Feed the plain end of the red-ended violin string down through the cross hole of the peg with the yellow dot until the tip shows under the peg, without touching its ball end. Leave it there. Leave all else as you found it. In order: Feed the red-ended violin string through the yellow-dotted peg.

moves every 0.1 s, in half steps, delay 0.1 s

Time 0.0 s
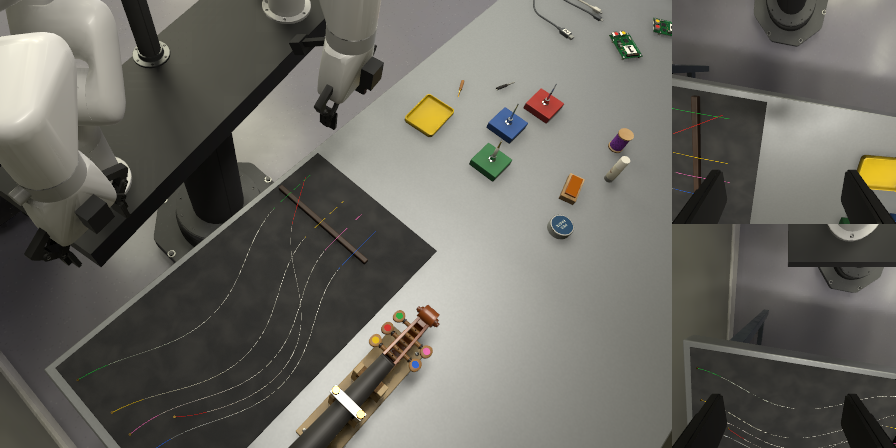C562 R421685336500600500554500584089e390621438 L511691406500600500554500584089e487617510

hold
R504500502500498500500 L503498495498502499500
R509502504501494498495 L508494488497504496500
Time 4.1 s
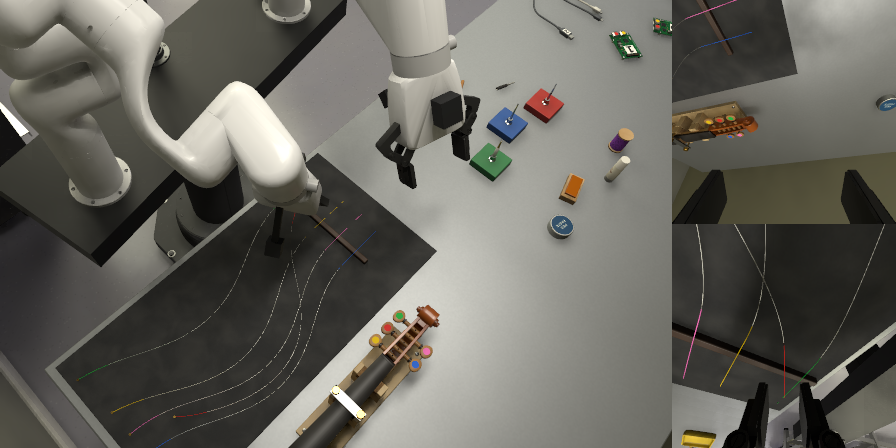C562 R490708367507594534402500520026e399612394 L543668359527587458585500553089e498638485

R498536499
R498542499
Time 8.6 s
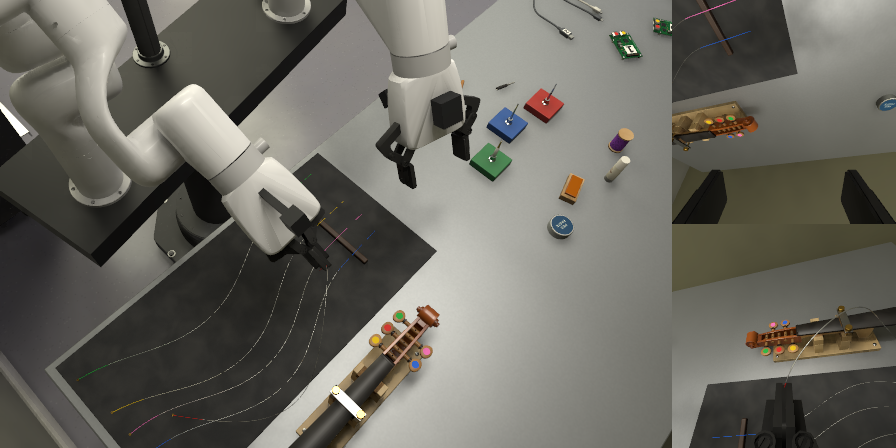C562 R502680326567557453433520428000e389611404 L543668359527587458585500553089e498638485

R511492463468480483500
R512498466470482484500
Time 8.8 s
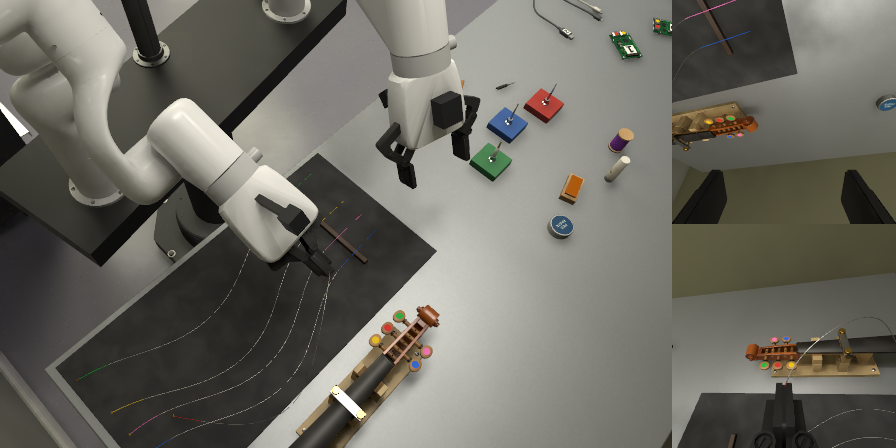C562 R503678322573548451439514422000e391611399 L543668359527587458585500553089e498638485

R511504467472482485500
R510508469475484486500
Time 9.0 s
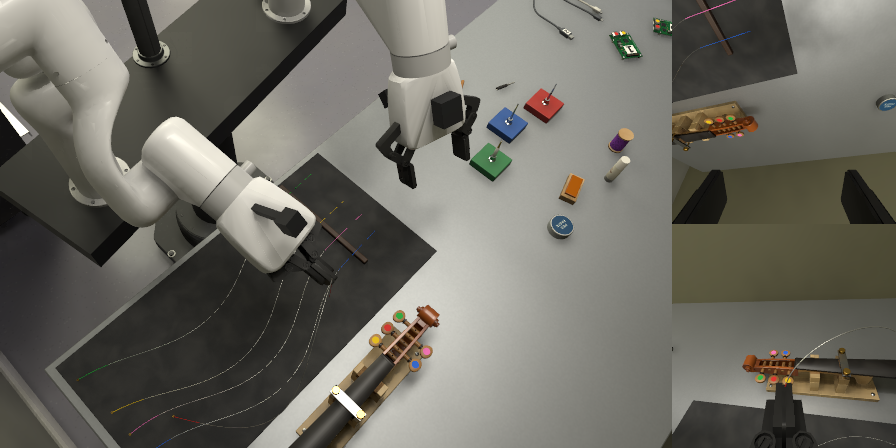C562 R504678319580536452446507416000e398612391 L543668359527587458585500553089e498638485

R505512476483488490500
R505510485490492493500
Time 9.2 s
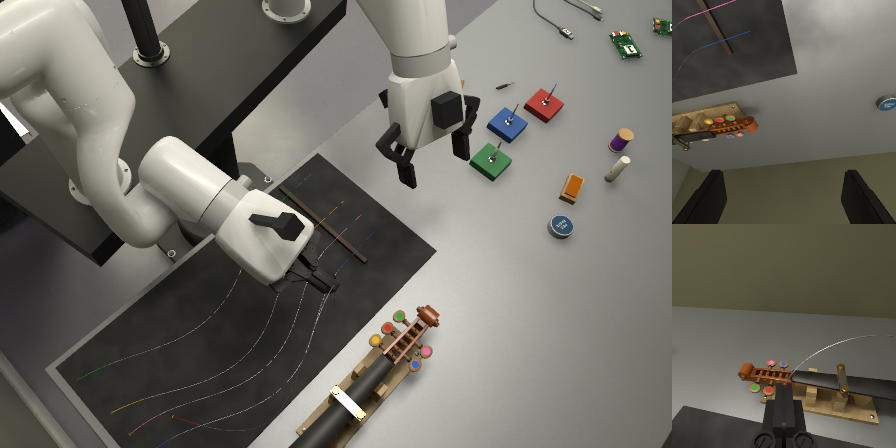C562 R505678316583531453450503414000e400613388 L543668359527587458585500553089e498638485

R503504493495496497500
hold
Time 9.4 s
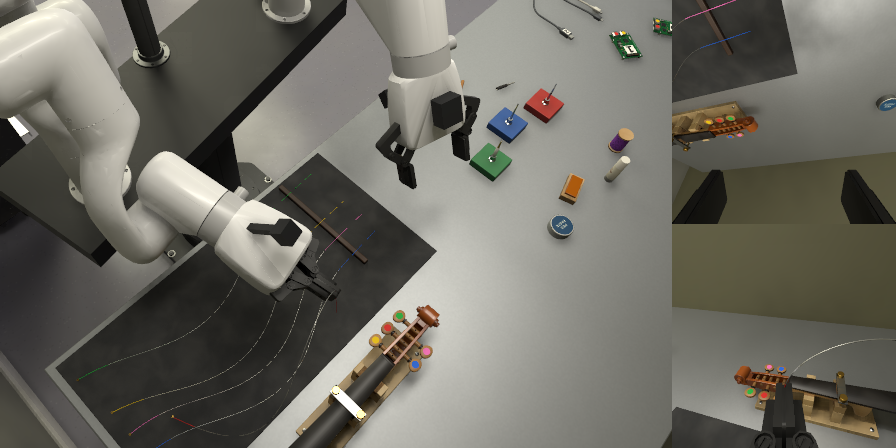C562 R506679315585526455453501412000e403614384 L543668359527587458585500553089e498638485

hold
hold
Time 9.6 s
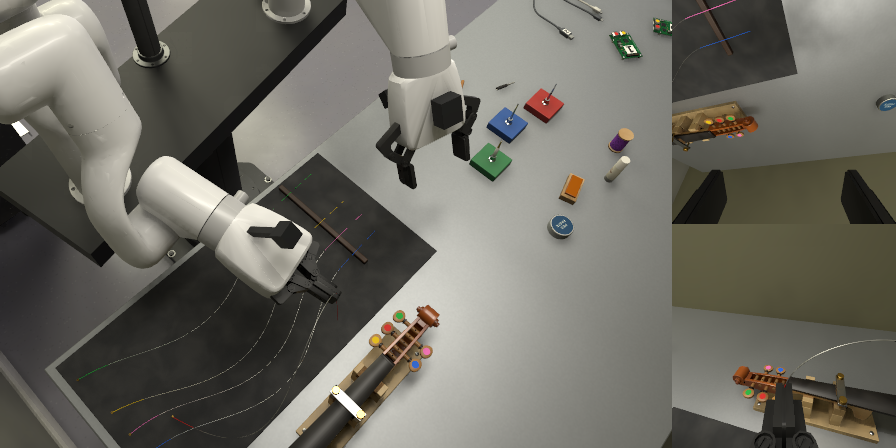C562 R505679314585526455453500412000e404614384 L543668359527587458585500553089e498638485

hold
hold
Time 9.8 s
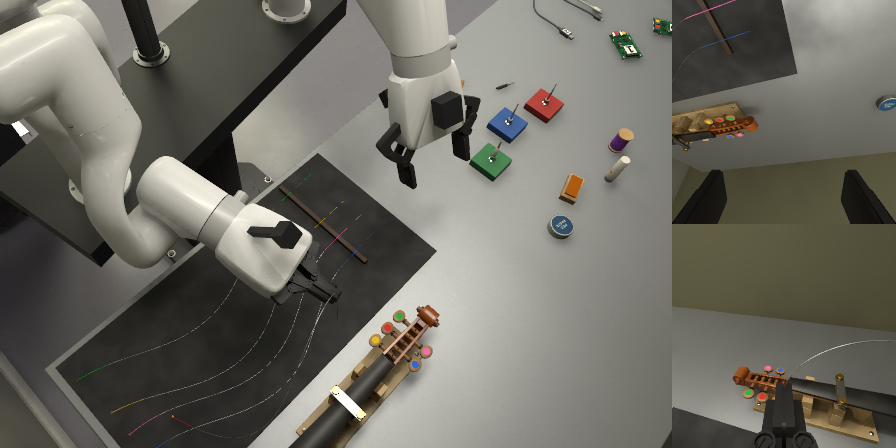C562 R506679314585526455453500412000e404614384 L543668359527587458585500553089e498638485

hold
hold
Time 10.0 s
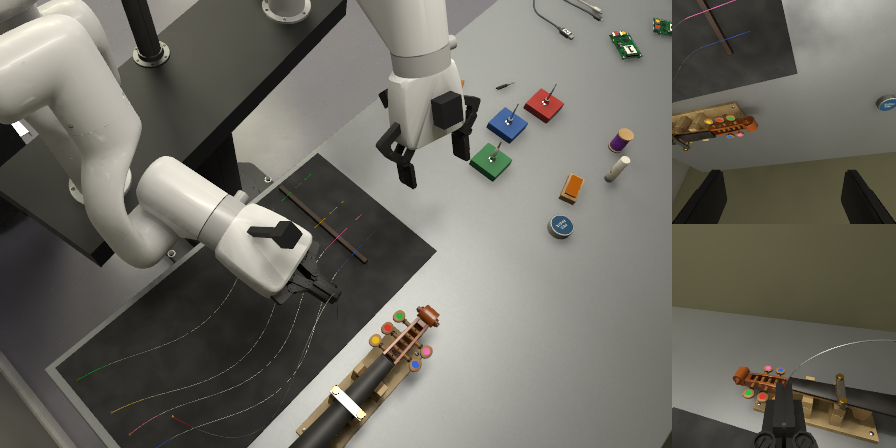C562 R506679314585526455453500412000e404614384 L543668359527587458585500553089e498638485

R509500495
R518502491
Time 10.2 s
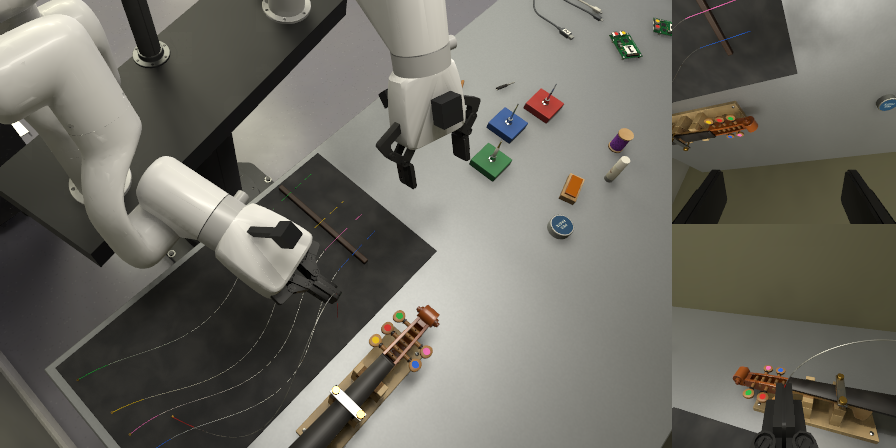C562 R506679314585526455453500412000e404614383 L543668359527587458585500553089e498638485

R536504484501500503500
R548508478503500504500
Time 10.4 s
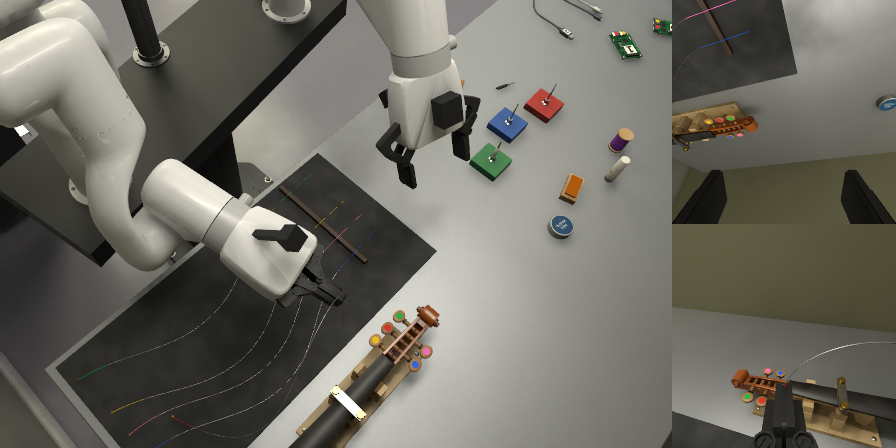C562 R508680313585527455453500412000e405615383 L543668359527587458585500553089e498638485

R559506472503500504500
R561510469504500506500
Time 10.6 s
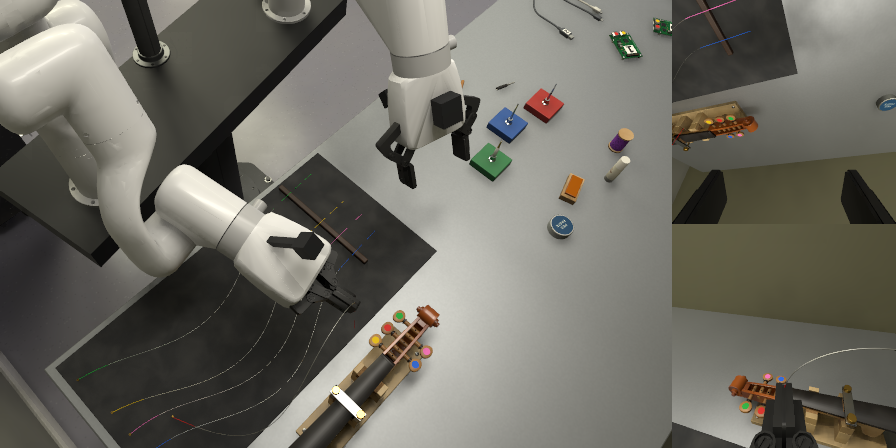C562 R515681310585529455453500412000e409617379 L543668359527587458585500553089e498638485

R563508470502500505500
R559510472502500505500
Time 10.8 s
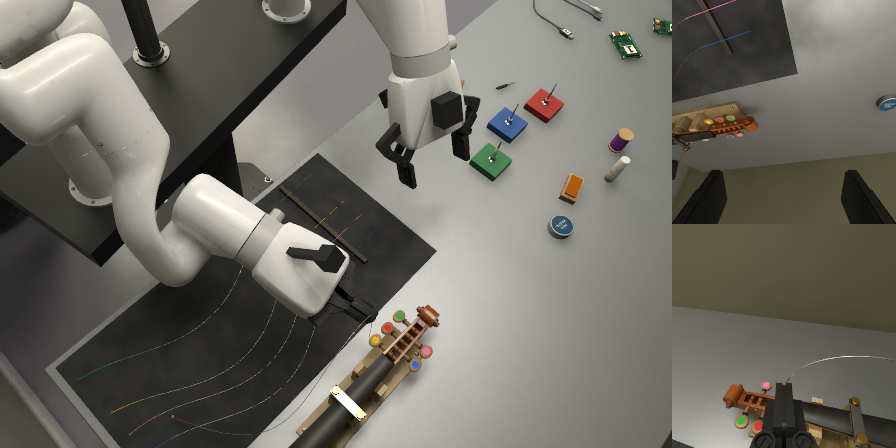C562 R520681307584530455453500412000e411618378 L543668359527587458585500553089e498638485

R550514479
R534512483501500503500
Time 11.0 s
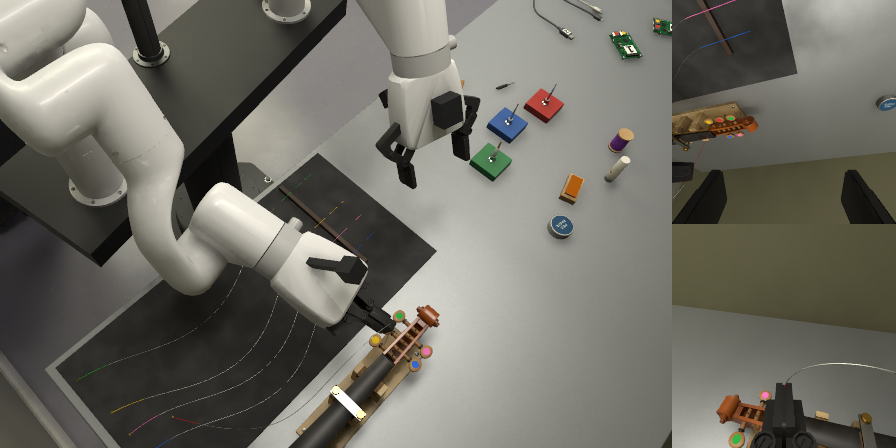C562 R526683304584532456453500412000e414620375 L543668359527587458585500553089e498638485

R517518492
R506518496
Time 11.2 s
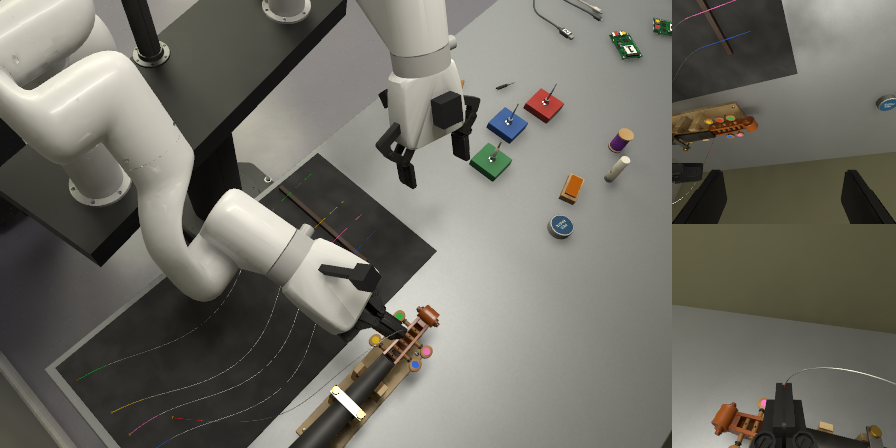C562 R529684303584533456453500412000e417622373 L543668359527587458585500553089e498638485

R502516501
R500510500
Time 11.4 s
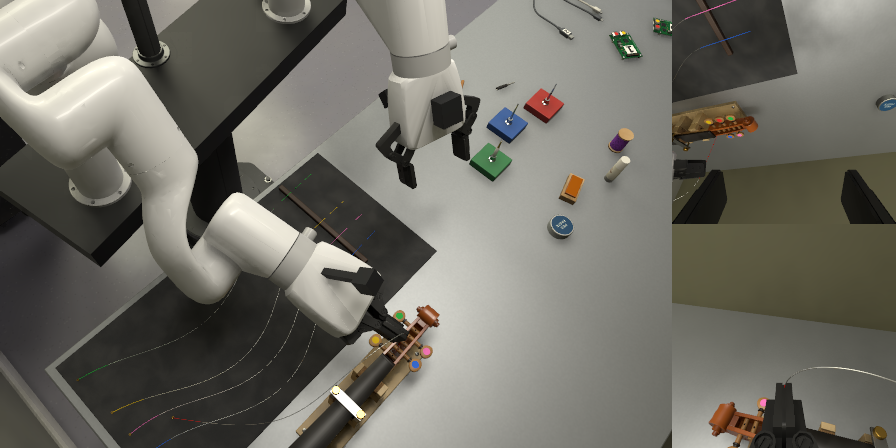C562 R529686303583533456453500412000e418623372 L543668359527587458585500553089e498638485

R500506500
hold
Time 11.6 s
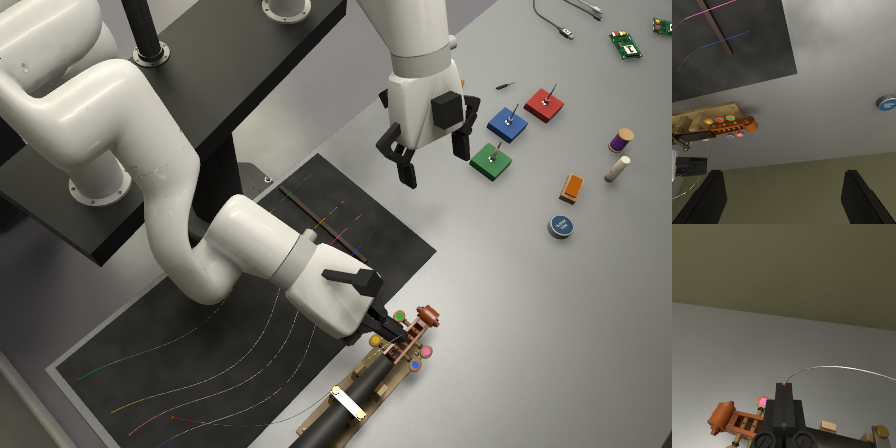C562 R529687303584533456453500412000e418623372 L543668359527587458585500553089e498638485

hold
R500498500
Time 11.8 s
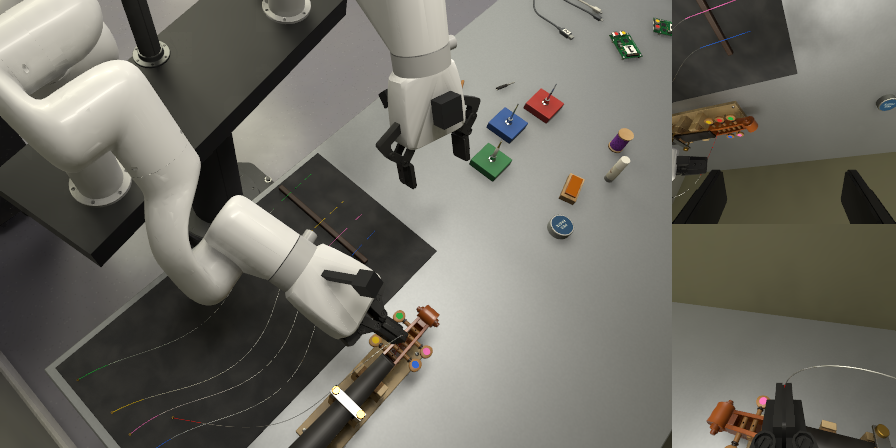C562 R529687303583533456453500412000e419624372 L543668359527587458585500553089e498638485

hold
hold
hold
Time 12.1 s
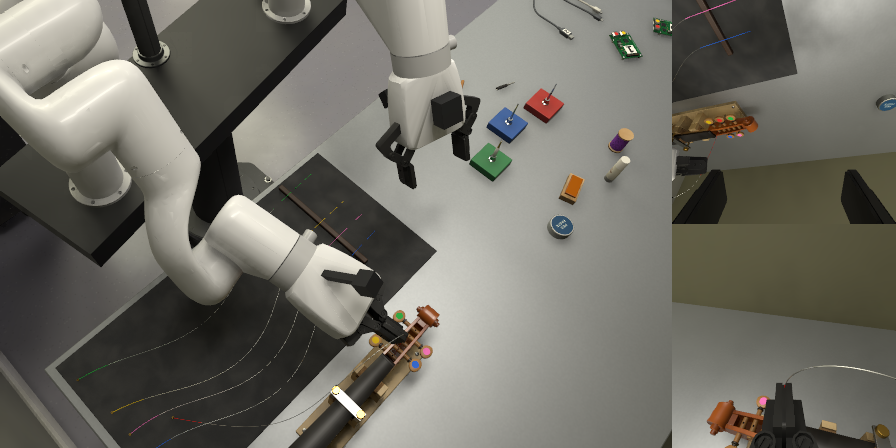C562 R529687303584533456453500412000e418623372 L543668359527587458585500553089e498638485

R498502499
R497504501
R496506500
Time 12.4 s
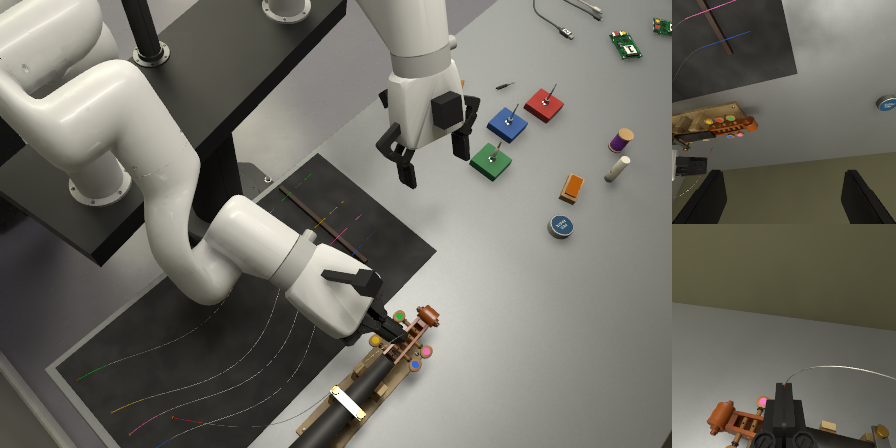C562 R529687303584533456453500412000e418623372 L543668359527587458585500553089e498638485

hold
R498502499
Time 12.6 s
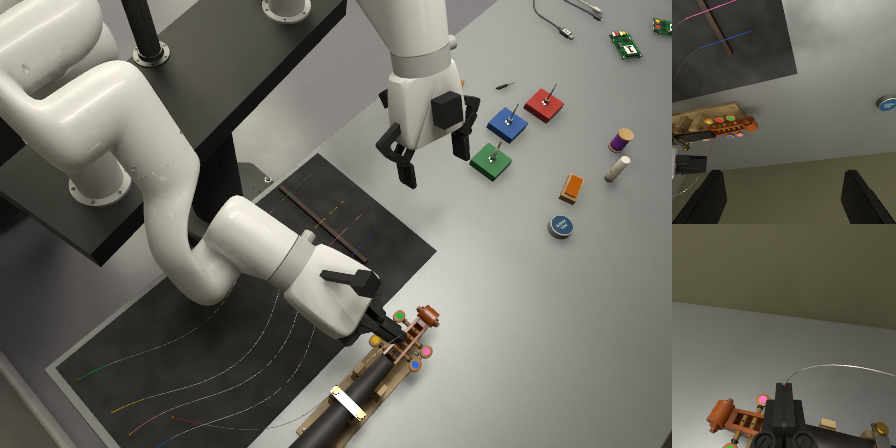C562 R529687303584533456453500412000e418624372 L543668359527587458585500553089e498638485

R498502499
hold
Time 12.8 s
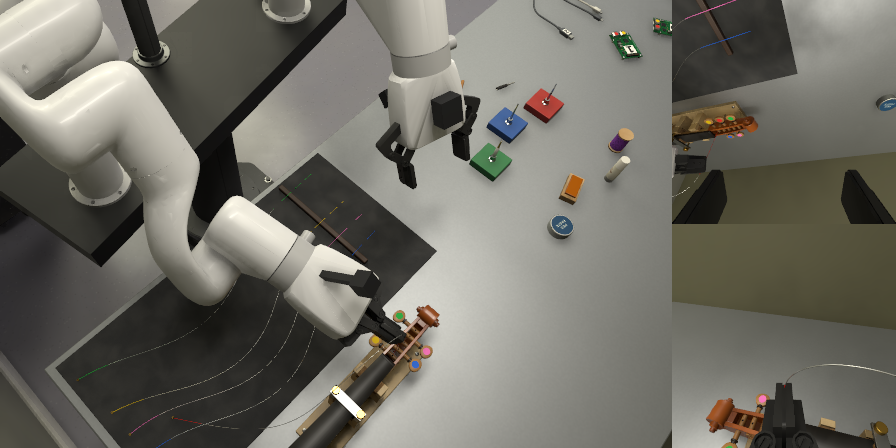C562 R528688303584533456453500412000e418624372 L543668359527587458585500553089e498638485

hold
hold
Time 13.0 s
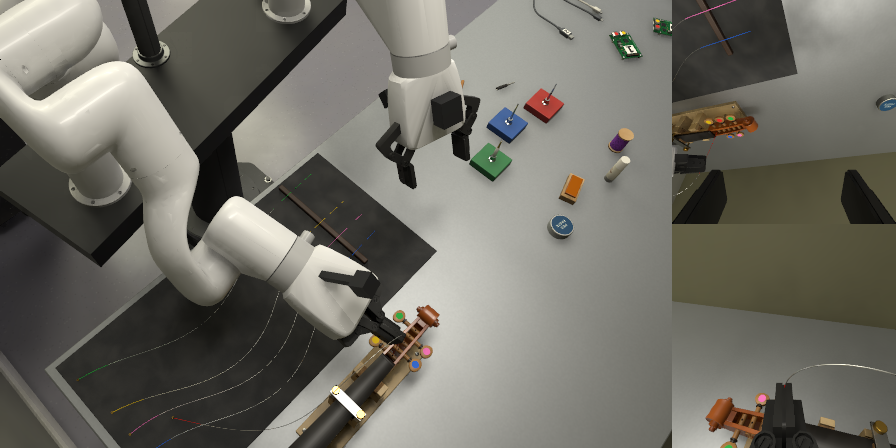C562 R528688303584533456453500412000e418624372 L543668359527587458585500553089e498638485

hold
R500502500
R501504498
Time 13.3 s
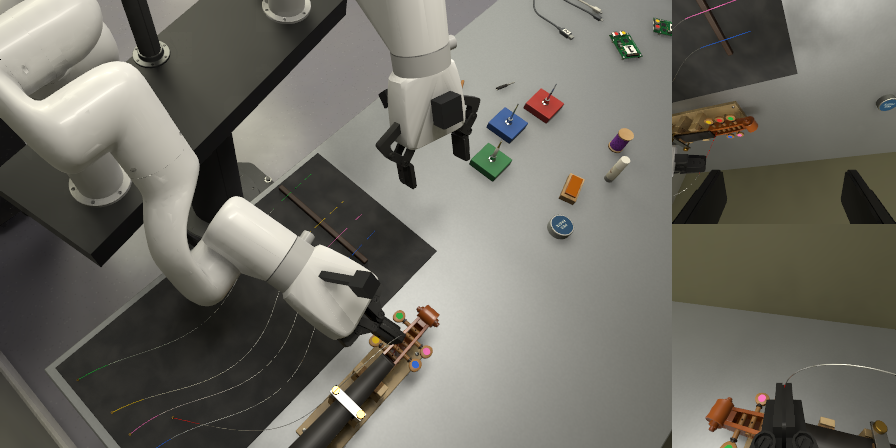C562 R528688303584533456453500412000e418624372 L543668359527587458585500553089e498638485

R501506498
R500506500
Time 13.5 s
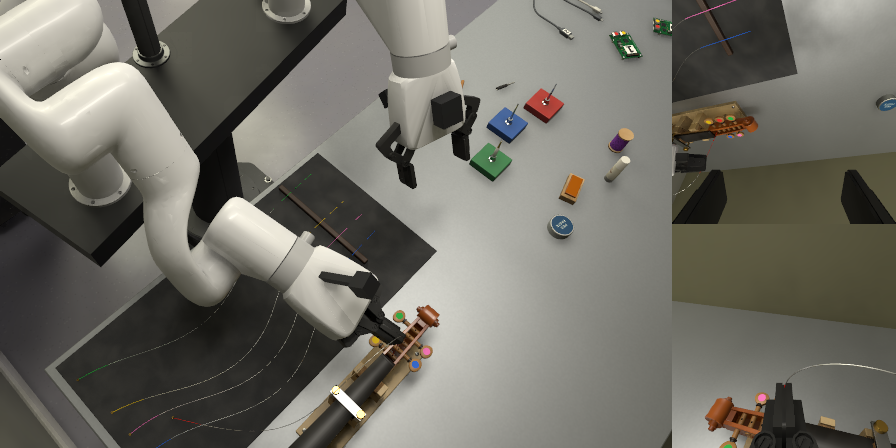C562 R528688303583533456453500412000e419624372 L543668359527587458585500553089e498638485

R500506500
R502510501
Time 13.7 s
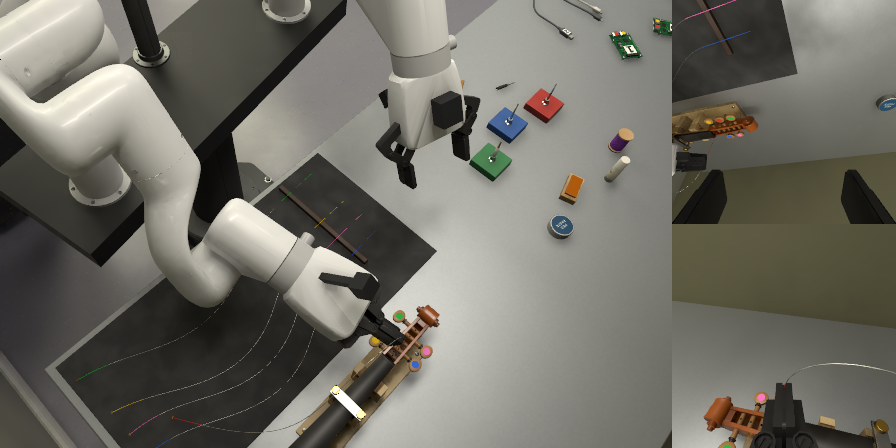C562 R528689303584533456453500412000e419624372 L543668359527587458585500553089e498638485

R500512500
R500510500
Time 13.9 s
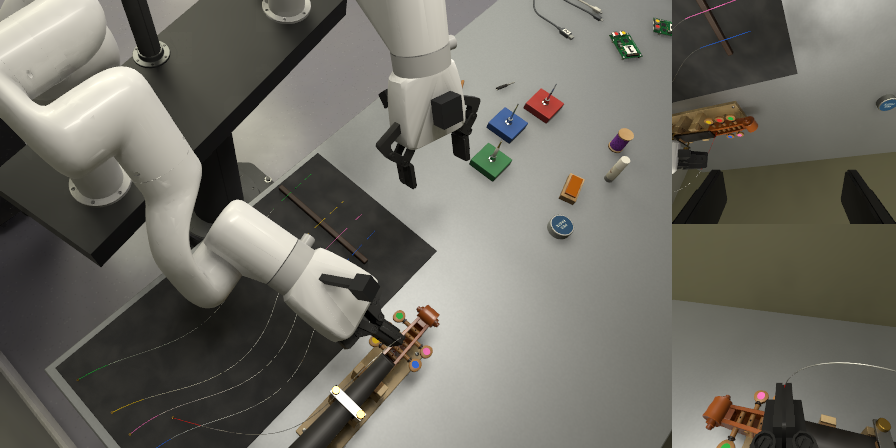C562 R528690302583533456453500412000e419624371 L543668359527587458585500553089e498638485

R500508500
R500506500
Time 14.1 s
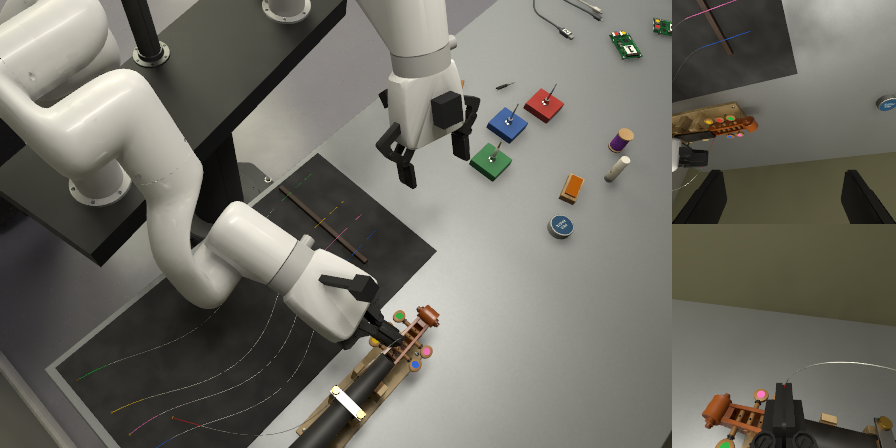C562 R528691302584533456453500412000e420625371 L543668359527587458585500553089e498638485

hold
hold
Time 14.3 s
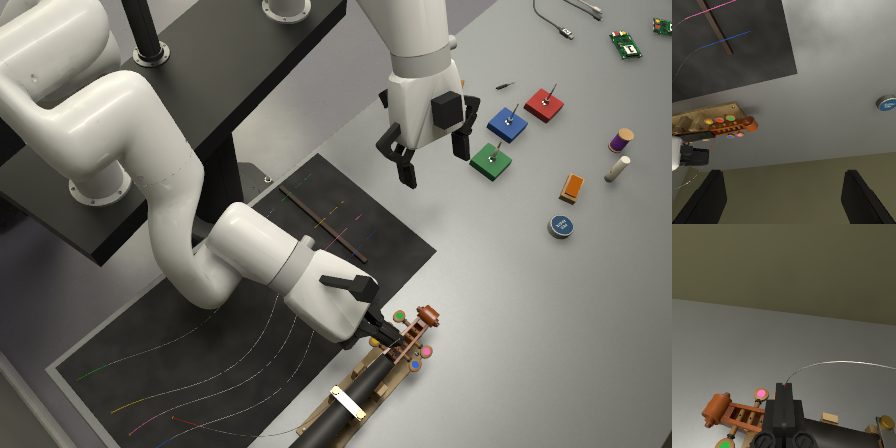C562 R528691303584533456453500412000e420625371 L543668359527587458585500553089e498638485

hold
hold
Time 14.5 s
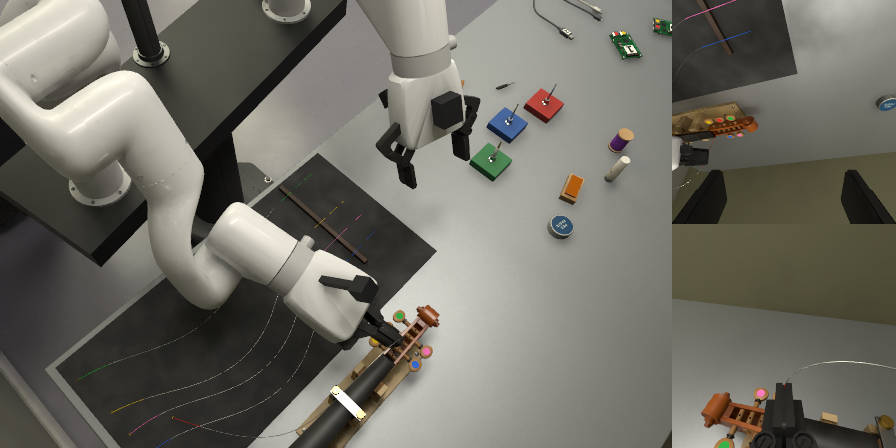C562 R528691303584533456453500412000e420625371 L543668359527587458585500553089e498638485

hold
hold
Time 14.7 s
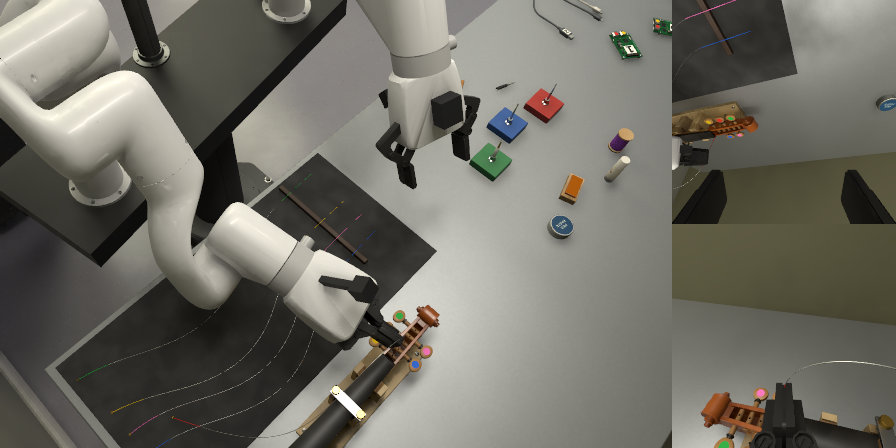C562 R528691303584533456453500412000e420625371 L543668359527587458585500553089e498638485

R502500501500500500512
hold
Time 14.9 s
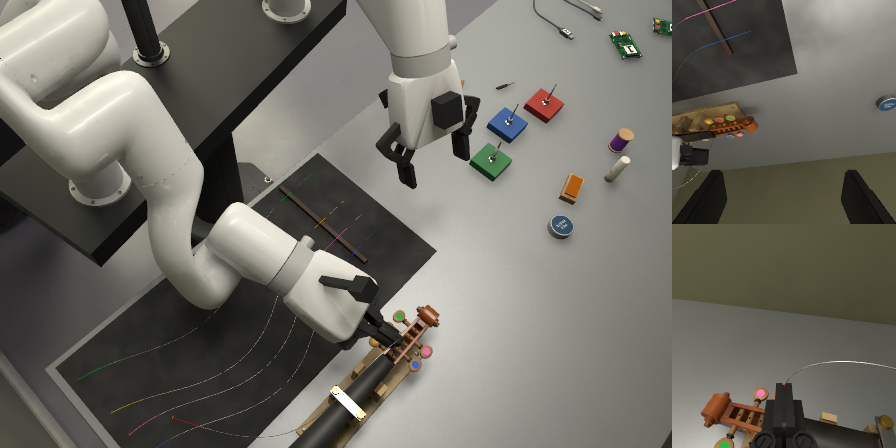C562 R528691303584533456453500412000e420625371 L543668359527587458585500553089e498638485

hold
hold
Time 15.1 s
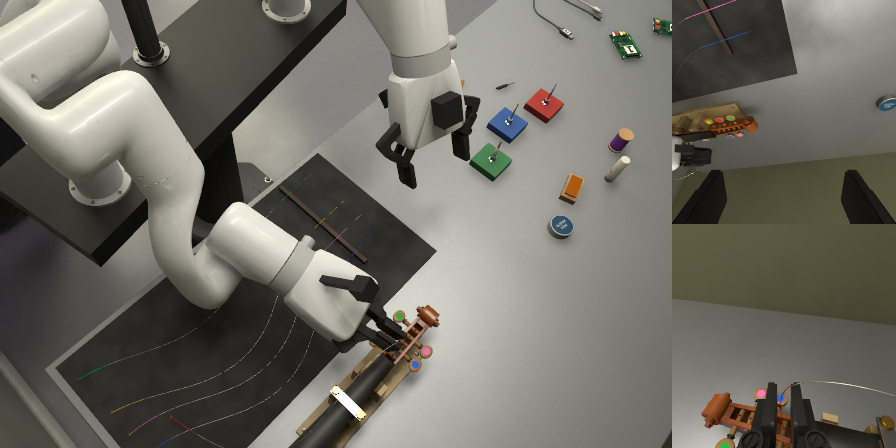C562 R529691303584533456453500412012e420625371 L543668359527587458585500553089e498638485

R498500499500502500510
R498502499
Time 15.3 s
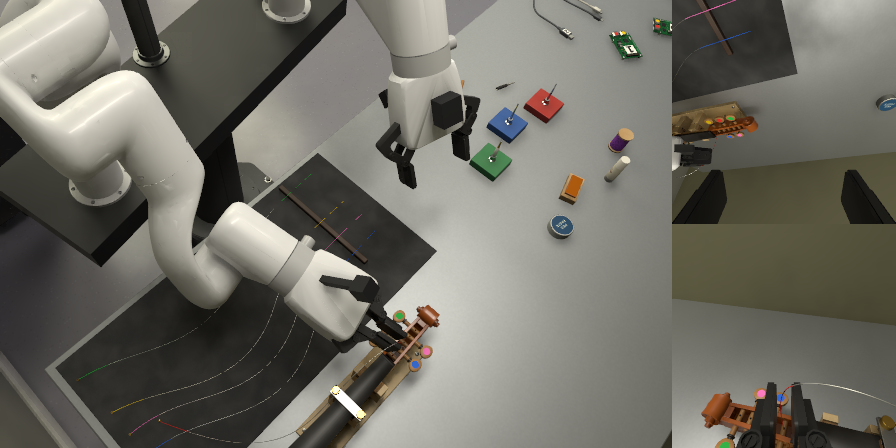C562 R529691303583533456453500412015e420625371 L543668359527587458585500553089e498638485

R500506500500500500516
R500510500
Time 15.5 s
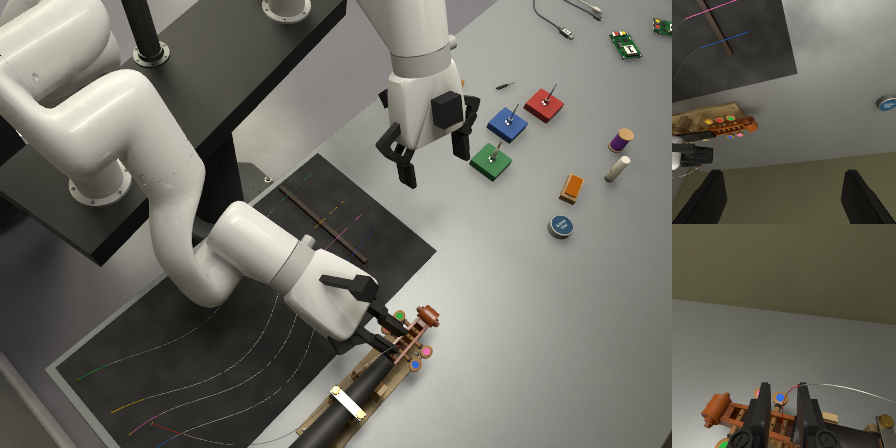C562 R528691303583533455453500412025e420625371 L543668359527587458585500553089e498638485

R500512500500500500519
R500510500
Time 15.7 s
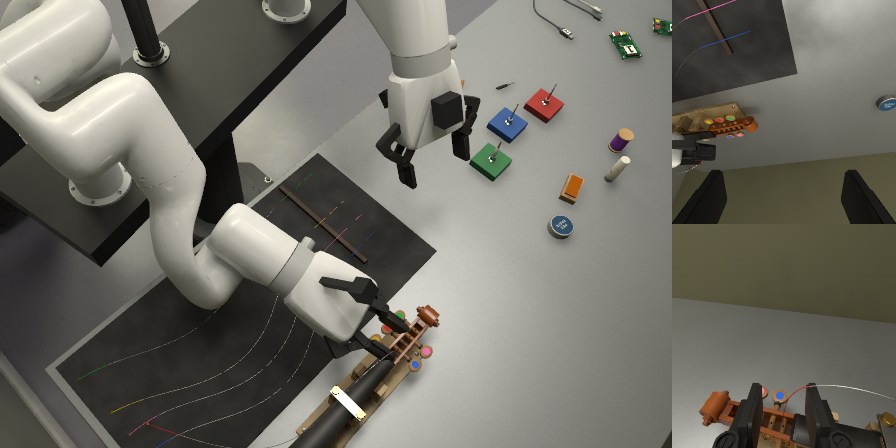C562 R528693303583533455453500412044e421626371 L543668359527587458585500553089e498638485

R500512500500500500518
R499514497
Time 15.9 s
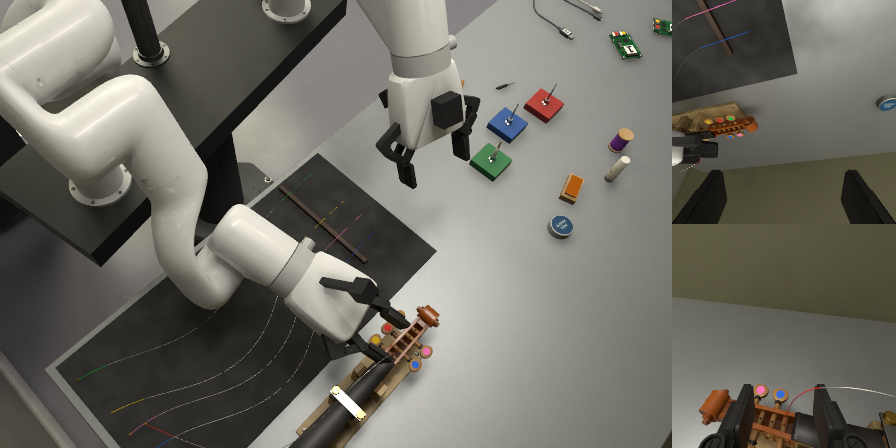C562 R528694303583533455453500412052e421626370 L543668359527587458585500553089e498638485

R500514500500500500519
R500516500
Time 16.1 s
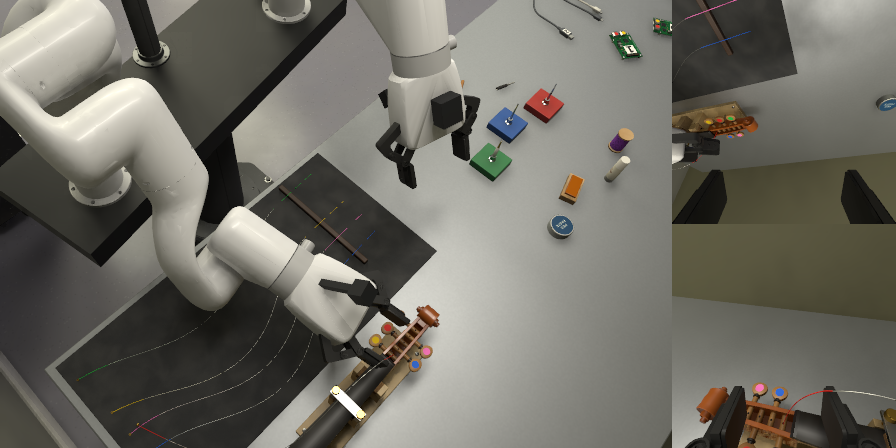C562 R528695303583533456453500412065e422627370 L543668359527587458585500553089e498638485

R500516500500500500519
R502516501
